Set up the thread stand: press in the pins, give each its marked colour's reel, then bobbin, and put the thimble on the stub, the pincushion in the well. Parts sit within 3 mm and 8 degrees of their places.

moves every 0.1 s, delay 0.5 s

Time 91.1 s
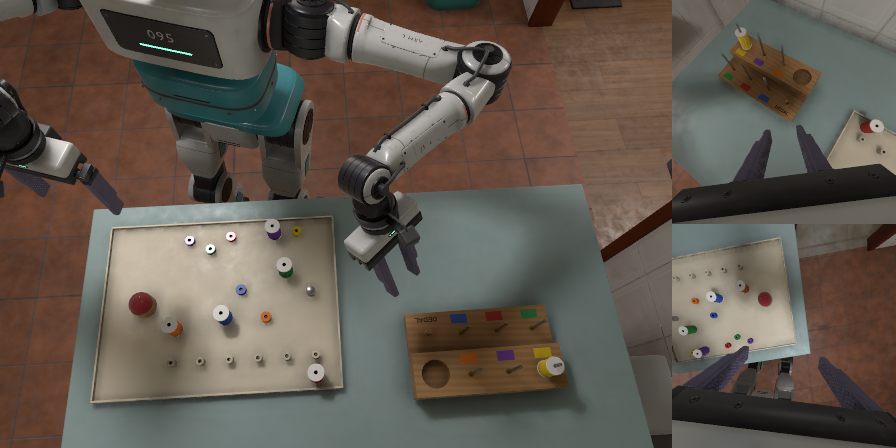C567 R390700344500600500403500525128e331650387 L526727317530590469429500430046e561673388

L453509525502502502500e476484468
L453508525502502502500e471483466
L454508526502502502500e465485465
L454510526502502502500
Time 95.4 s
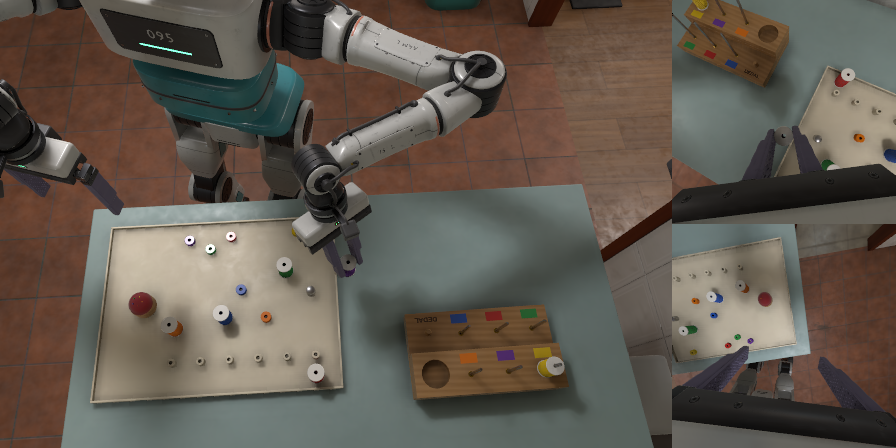C567 R390700344500600500403500525128e331650387 L511732321520594473421500439031e559671384

L543488472499501499500
L542488472
L541487472499502499500e494491491
L542488472
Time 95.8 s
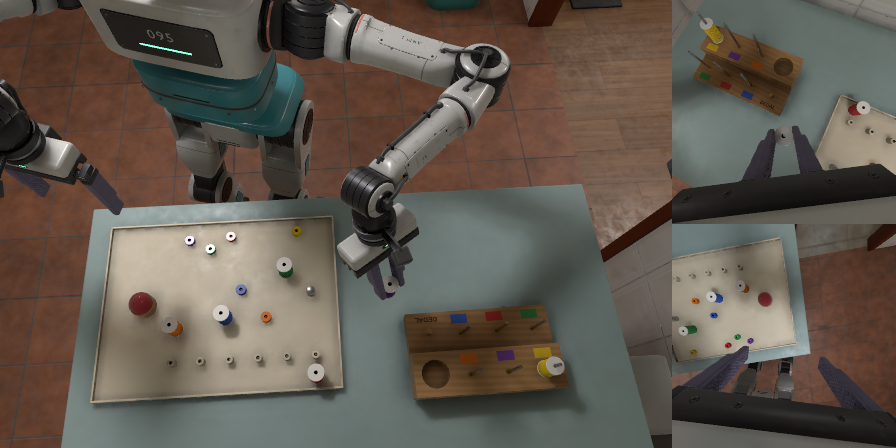C567 R390700343500600500403500525128e331649387 L530727309520594473419500441031e560672388

L542487471499502499500
L542488472
L541488472
L539491473499501499500
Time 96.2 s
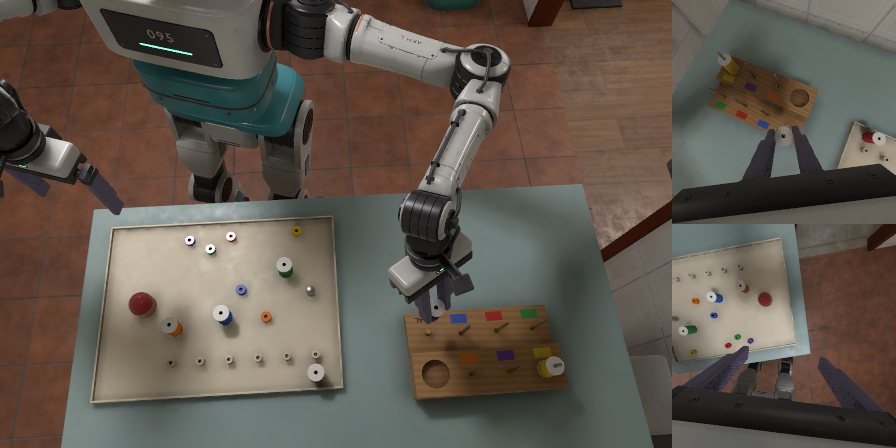C567 R390700343500600500403500525128e331650387 L548722297519594473418500442031e559670385

L535496476
L523503483499501499500
L511508490
L504506495
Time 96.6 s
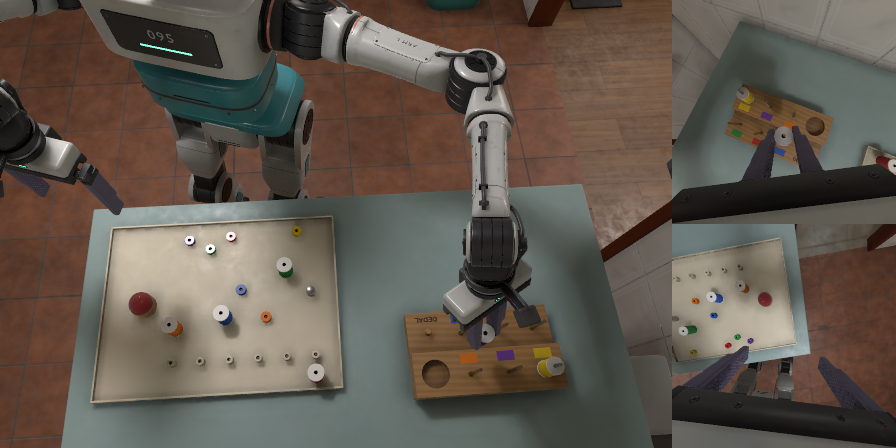C567 R390700343500600500403500525128e331650387 L567716285518594472417500444031e553666376

L500502498
hold
hold
L499503500
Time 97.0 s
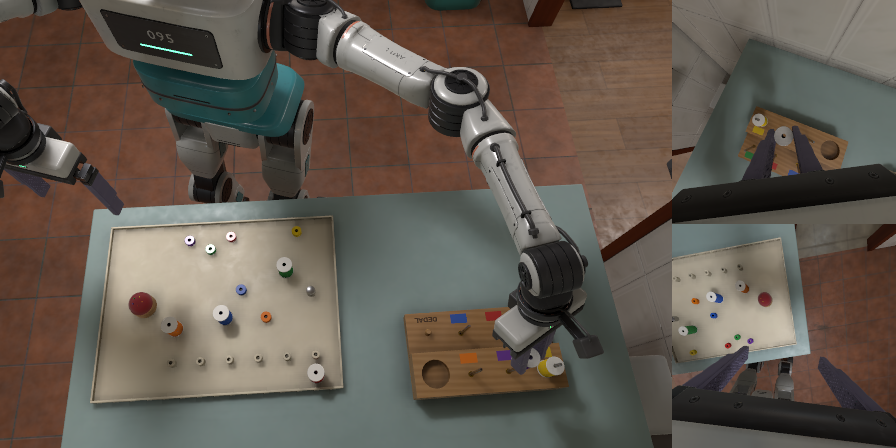C567 R390700343500600500403500525128e331650387 L580717276518594471416499445031e546664367

L499506500501500499500
L499507500
L499506500
L500506501
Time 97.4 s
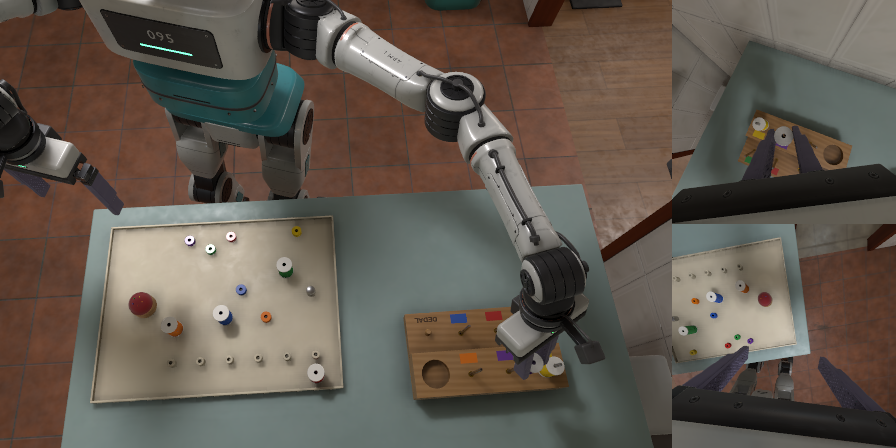C567 R390700344500600500403500525128e331650387 L581717276519594471416500445031e546665366

L501506501
L501504500
hold
hold
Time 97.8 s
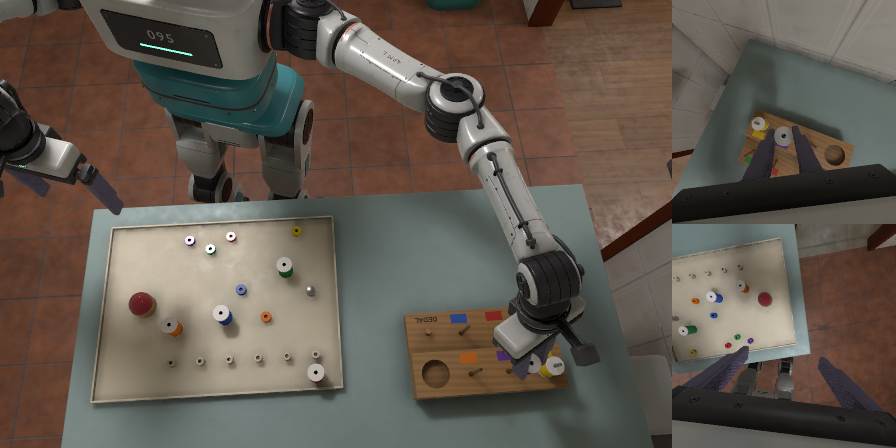C567 R390700343500600500403500525128e331650387 L580720276519594472416501446031e546666366

hold
L500509500
L500519500
L500526500e503506502
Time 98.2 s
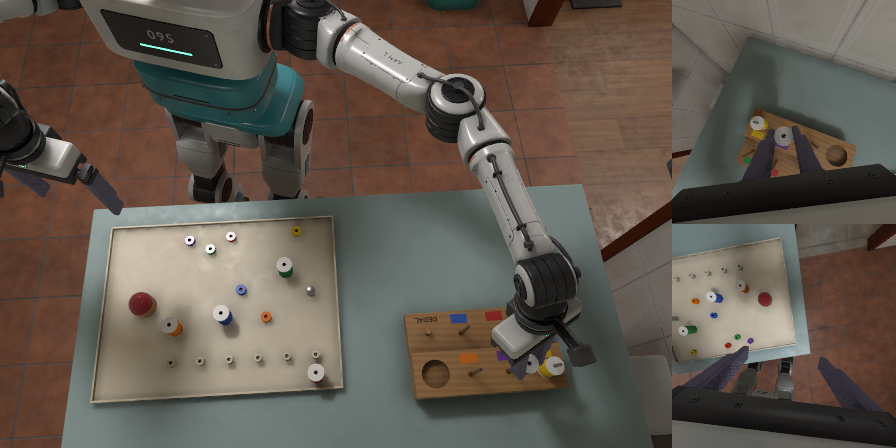C567 R390700343500600500403500525128e331650387 L580722276519594472416501445031e546666367

L500528500e502505501
L500524500
L499519500
L499512500
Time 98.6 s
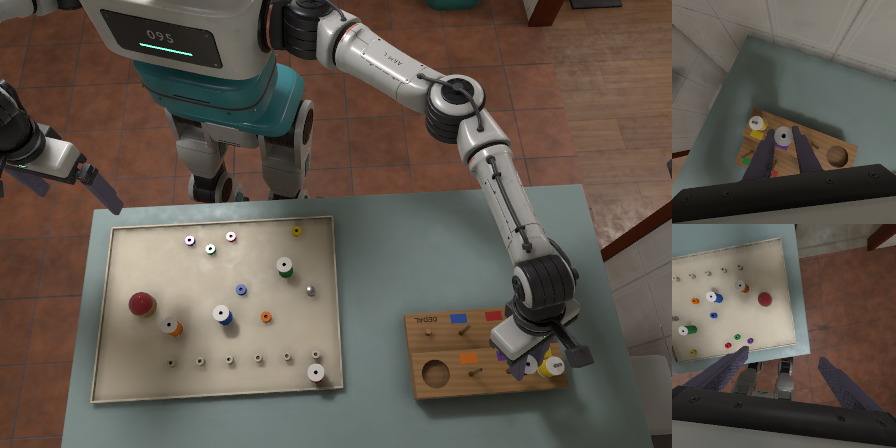C567 R390700344500600500403500525128e331650387 L580726276519594472416501445031e547668367

L500505500500500501511
hold
hold
hold
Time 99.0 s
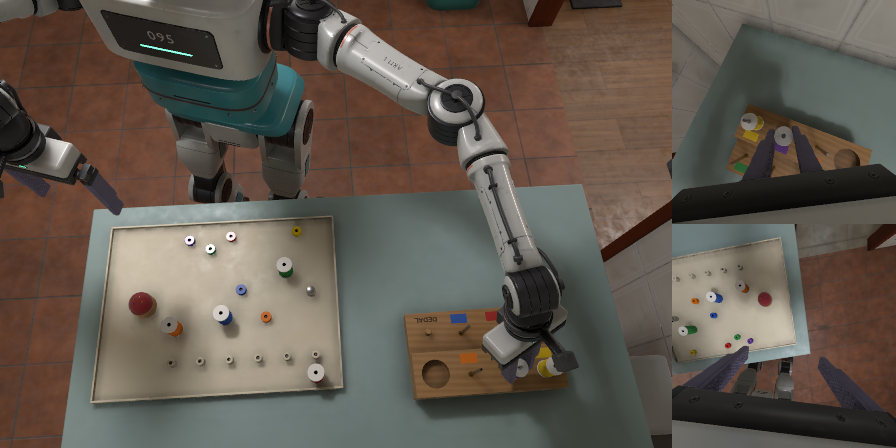C567 R390700343500600500403500525128e331650387 L580737276519594472416501445031e548670367

hold
hold
hold
hold
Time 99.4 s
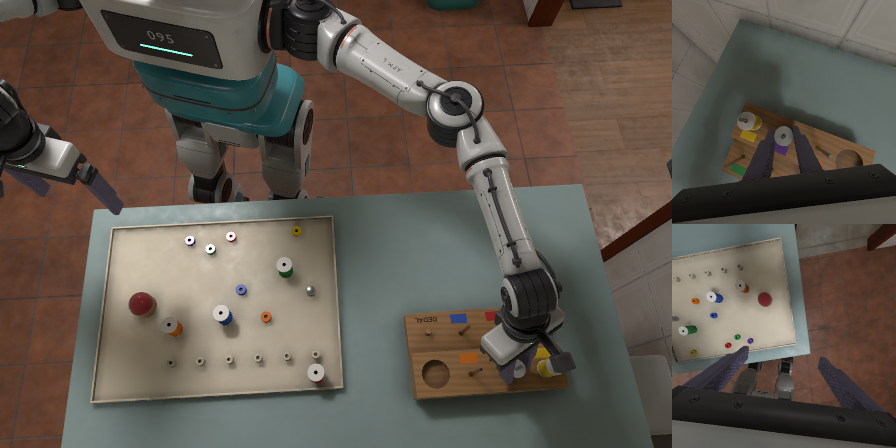C567 R390700344500600500403500525128e331650387 L580737276519594472416500445042e547671367

L500490500
L500478500500500500504
L499469500
L496466501500501500500
L485474502500503499500
L471486504500505500500
L458496505500506500500
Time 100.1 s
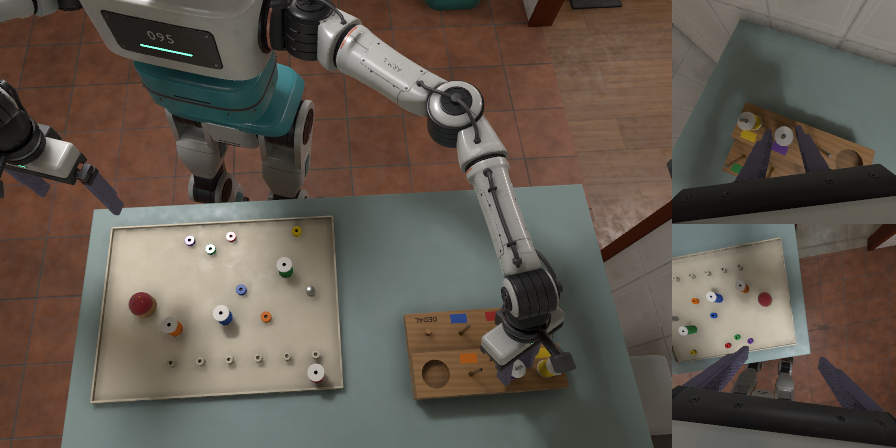C567 R390700343500600500403500525128e331650387 L580733276519594472416500445042e547669367

L451502507500507500500
L447505507501508500500e507501511
L447506507501509501500e503498504
L446506507500509501500e502499503
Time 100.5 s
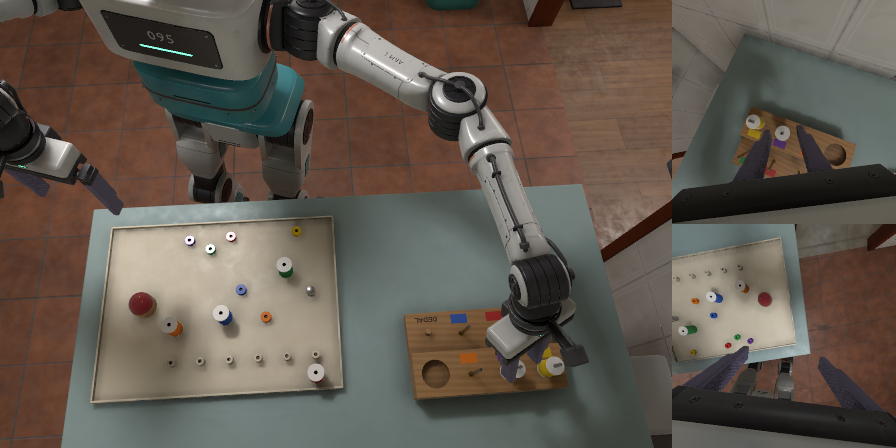C567 R390700344500600500403500525128e331650387 L573722277518594471414500449046e549666370

L446506508500509501500
L447506508501509501500
L447506507501509501500
L446505506500508501500
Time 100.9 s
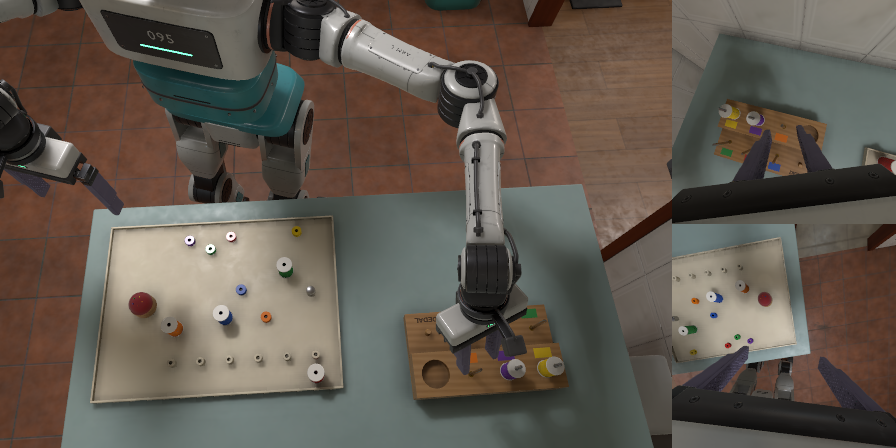C567 R390700344500600500403500525128e331649387 L554723279515594469409501458046e553667374

L446505507500508501500e491494489
L447505507500509500500e489491488
L447505507500509500500
L446505507501509501500
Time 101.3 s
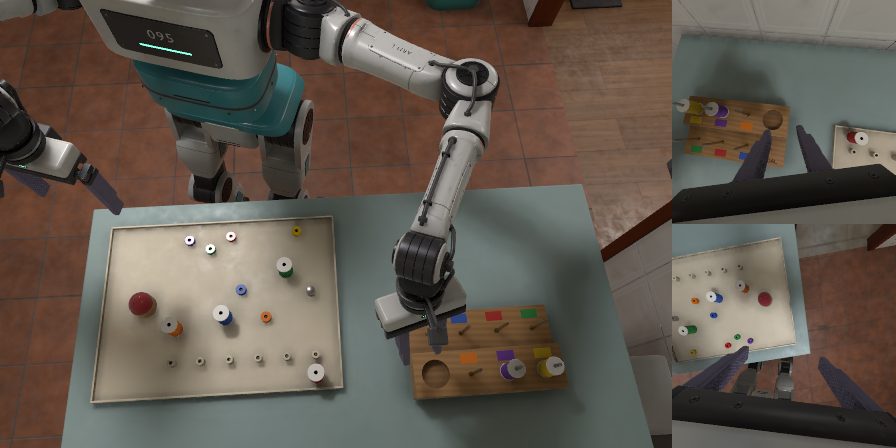C567 R390700344500600500403500525128e331650387 L528726283510594467404501472046e552667373

L447505507501509501500
L447505507500508501500
L446506508500508500500
L446506508500509500500e474492480
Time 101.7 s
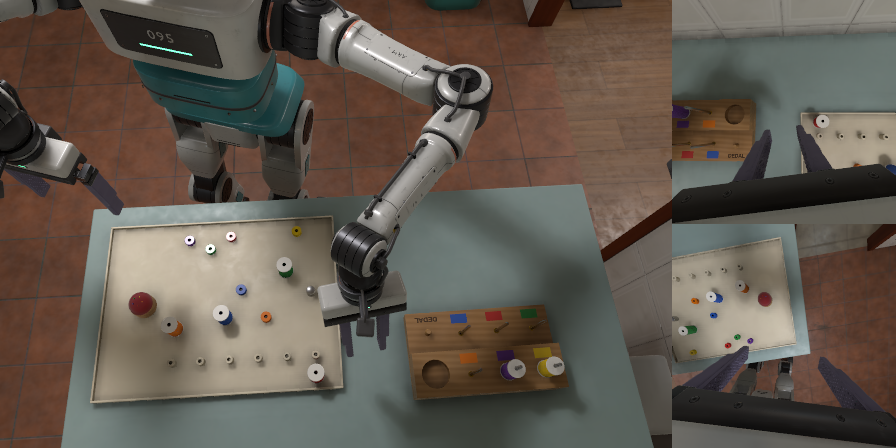C567 R390700344500600500403500525128e331650387 L507728285507594466401501483046e547664368

L447505507500509501500
L447504507500508501500
L447505507500508501500
L447505507500509500500
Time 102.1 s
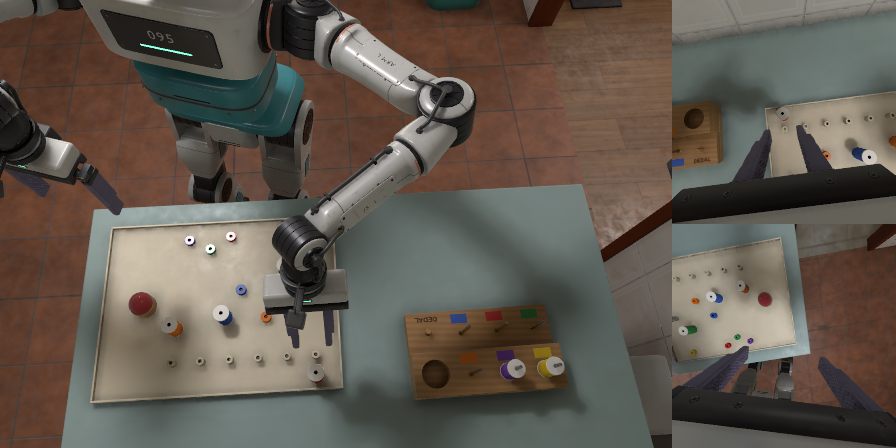C567 R390700344500600500403500525128e331650387 L481730289502594466400501497046e538663359

L447505507500509500500e465498484
L447505508500509501500e464498486
L447506508500508501500e463500488
L449507507500508501500e462504489
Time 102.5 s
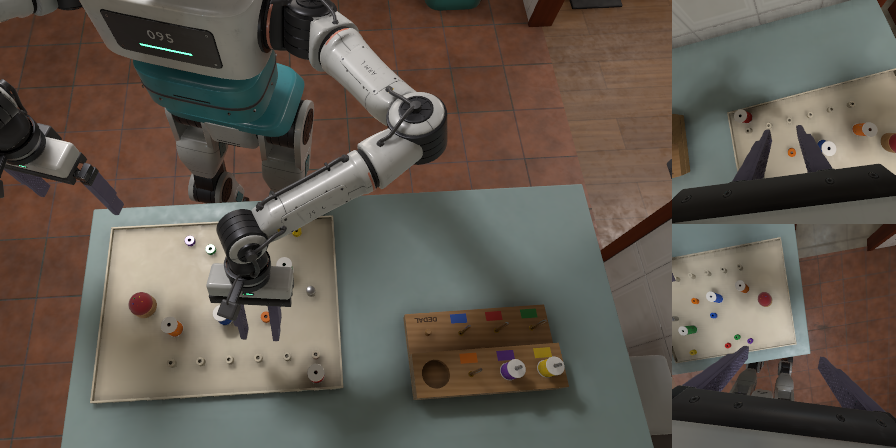C567 R390700344500600500403500525128e331650387 L460732292498594466400500509046e525661351

L454509506499508500500e466504492
L469512504499505500500
L485514502500502501500
L495509500500501501500
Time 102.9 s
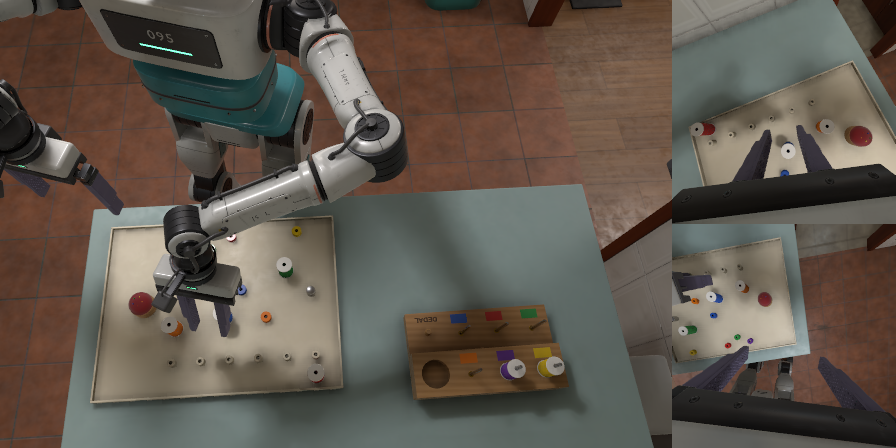C567 R390700344500600500403500525128e331650387 L437734295493594467402500522046e509660344

L499503500
hold
hold
L501510500
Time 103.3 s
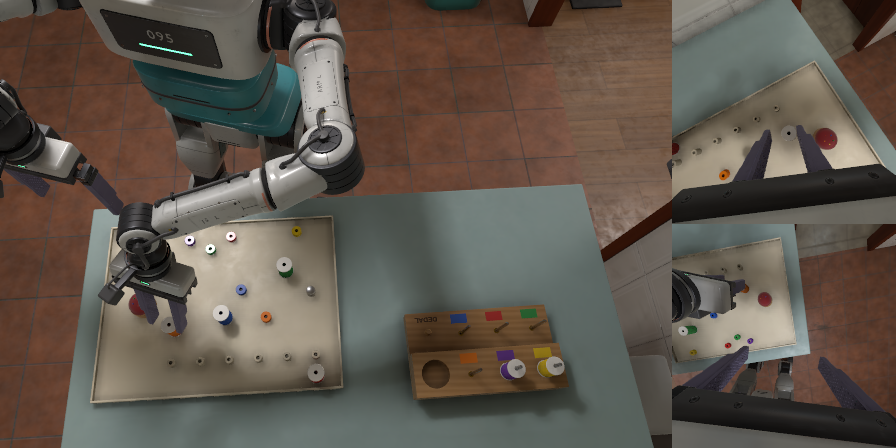C567 R390700344500600500403500525128e331650387 L420739298490594467405501530046e497663341

L501519501
L501521501
L500518500
L500511500
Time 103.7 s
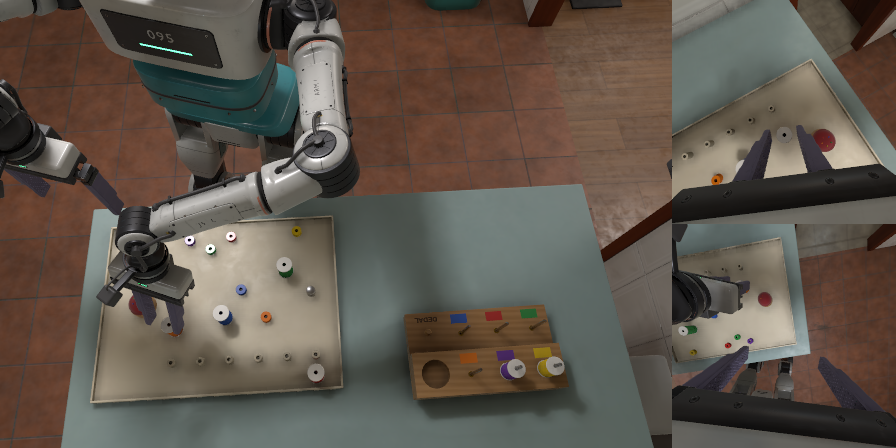C567 R390700344500600500403500525128e331650387 L419741298489594467405500531046e497663341

L500504500
hold
L500500500500500500481
hold
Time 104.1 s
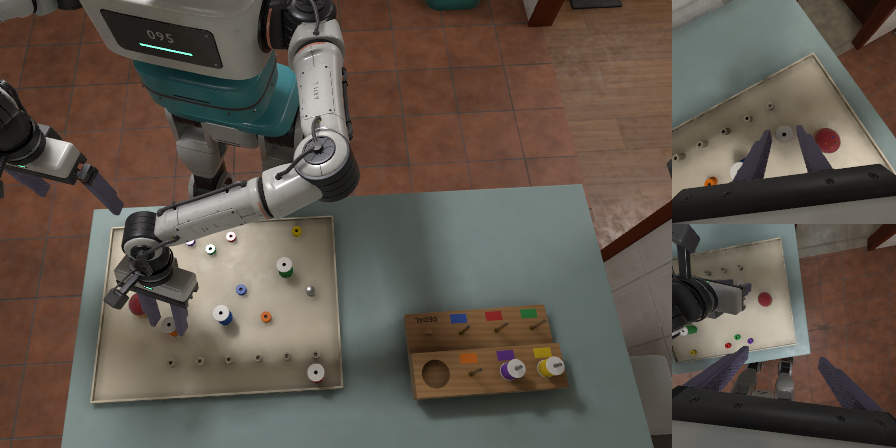C567 R390700343500600500403500525128e331650387 L420748298489594467405500531046e497667341

hold
hold
hold
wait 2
L500500500500500500495
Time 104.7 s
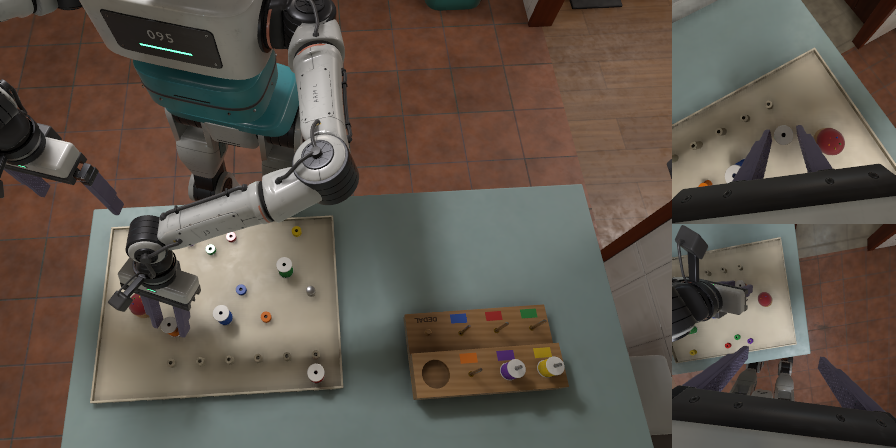C567 R390700343500600500403500525128e331650387 L419750298489594467405500531046e497668341

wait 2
L502489500
L506477499500499500500
L520469496500497500500
L534467494501495500500e528481508
L545472493501493500500
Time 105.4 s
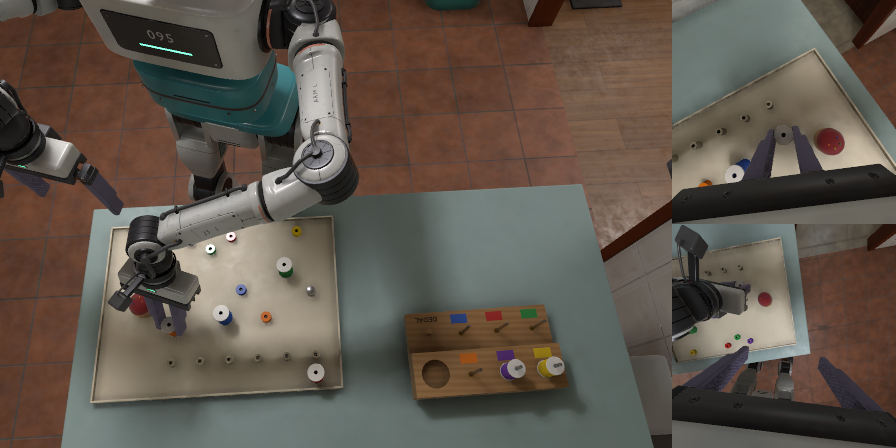C567 R390700344500600500403500525128e331650387 L419750298489594467405500531031e497668341

L551479492500492500500
L553485491500491500500
L554488491500491499500
L555490491500491499500e533497517
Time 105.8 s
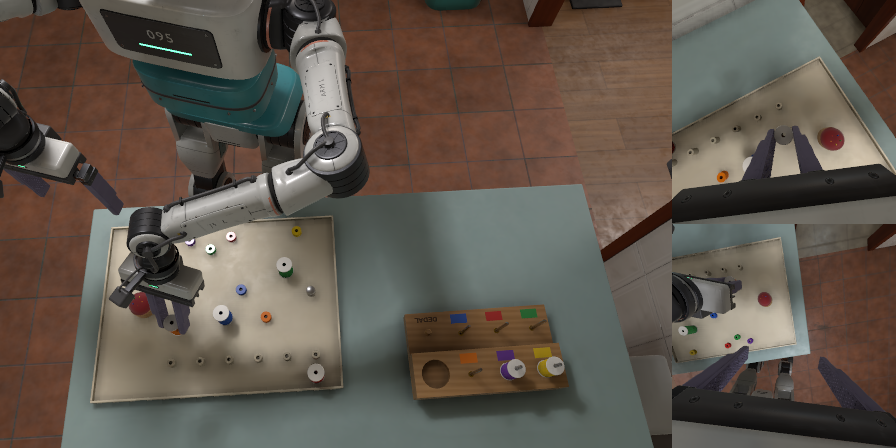C567 R390700343500600500403500525128e331650387 L428738296490594467404500527031e504662343

L555491491500491499500e531498518
L555492491500491500500e530501519
L555492491500491500500e528503519
L555492491500491499500e525502519
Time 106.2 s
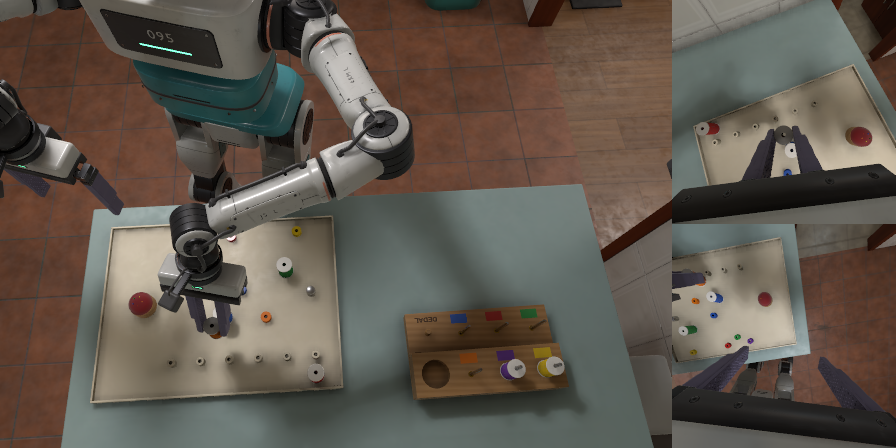C567 R390700343500600500403500525128e331650387 L451730293494594466401499514031e522660349

L555491491500491499500
L555491491500491500500
L555492491500491500500
L555492491500491499500
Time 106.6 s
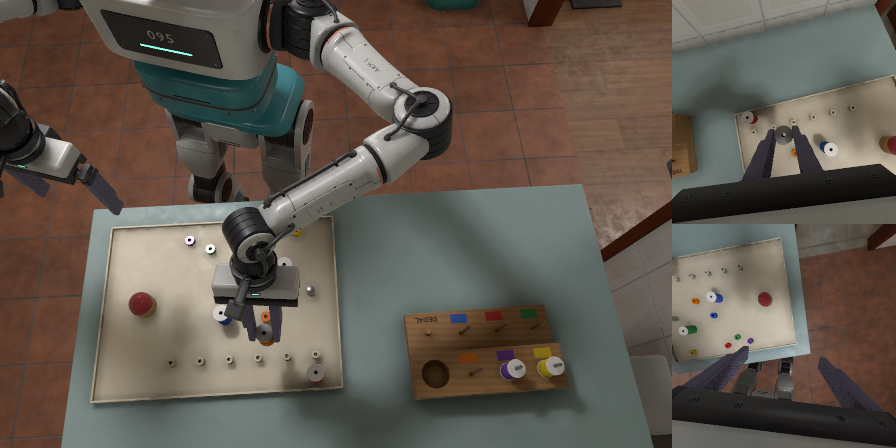C567 R390700343500600500403500525128e331650387 L475727289499594466400499501031e535660358

L555491491500491499500
L555491491500491499500e510501512
L555492491500491499500e508500510
L555492491500491500500e506500508
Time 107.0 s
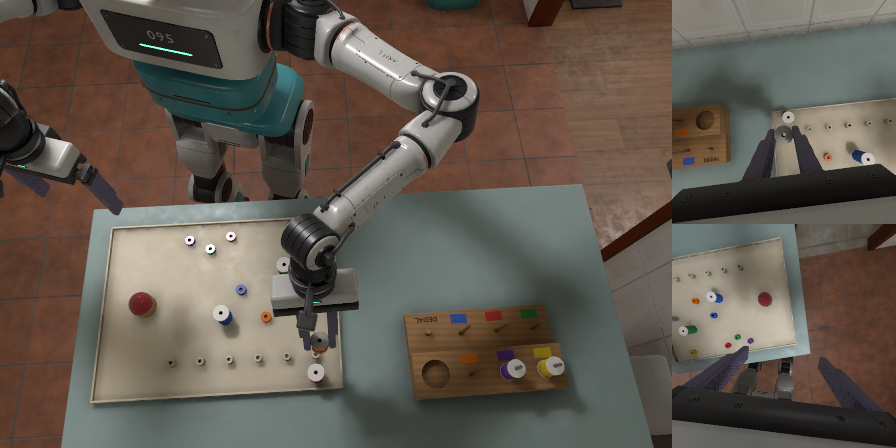C567 R390700344500600500403500525128e331650387 L499723285503594466401499488031e545663366

L555492491500491500500
L555492491499491499500
L554493491499491499500
L552495492500492499500
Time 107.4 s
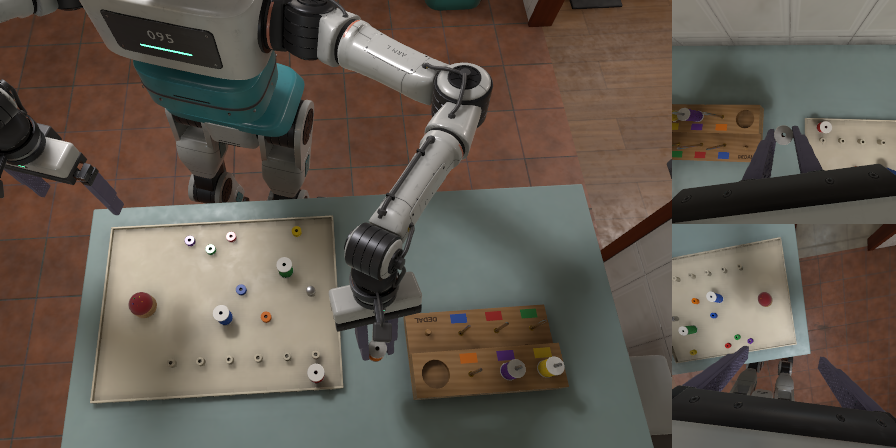C567 R390700344500600500403500525128e331650387 L523719281509594467403500474031e549664371

L547499493500493499500
L532504495499495499500
L517507497499497499500
L507505498
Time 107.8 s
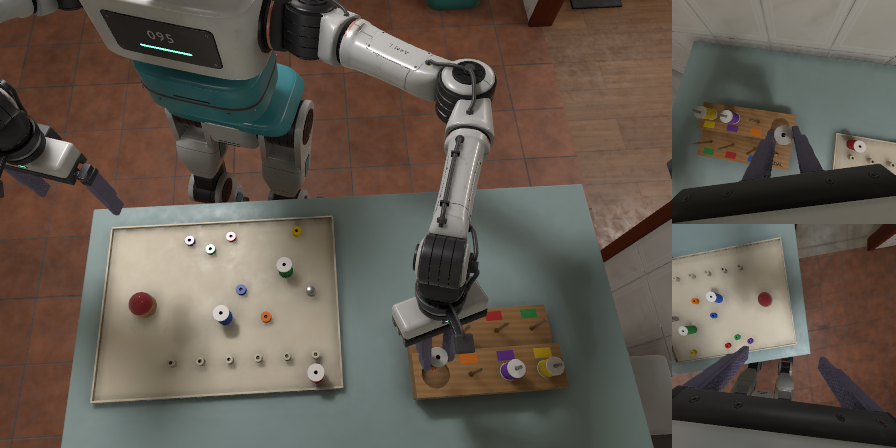C567 R390700344500600500403500525128e331650387 L548716277512594468408499462031e550664372

L501502499
hold
hold
L499502500501499500500
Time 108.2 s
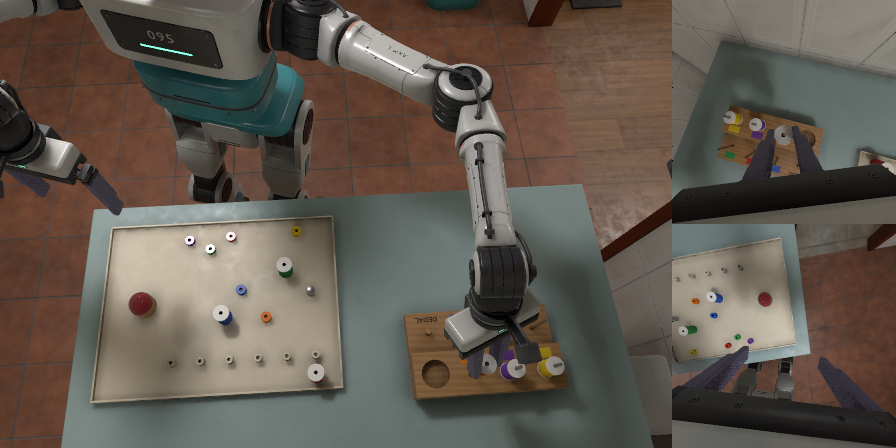C567 R390700344500600500403500525128e331650387 L563717275516594469411500454031e549665370

L499505500
L499506500
L500506501
L500506500
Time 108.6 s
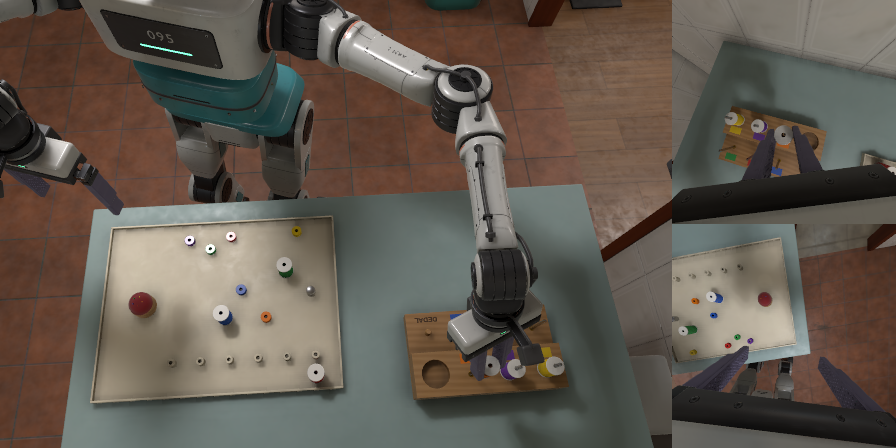C567 R390700344500600500403500525128e331650387 L563717275516594469411500454031e549665370

L500506500
hold
L500501500
hold
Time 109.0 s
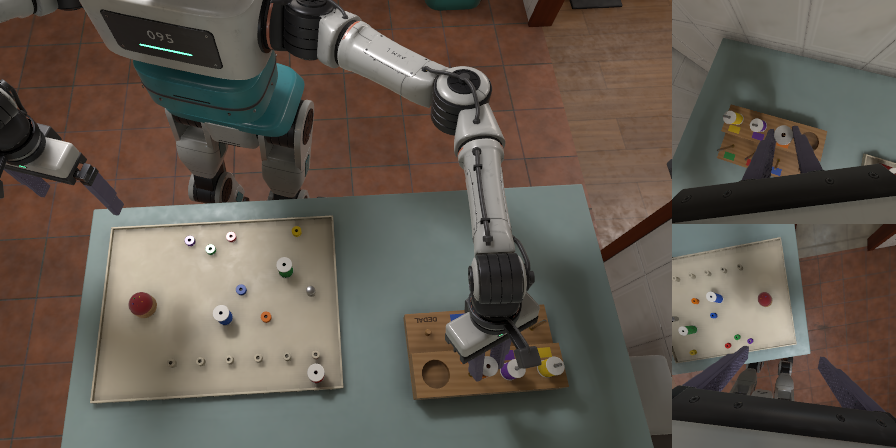C567 R390700344500600500403500525128e331650387 L563720275516594470411501453031e549666370

hold
L500509500e501500502
L500519500e501502500
L500526500
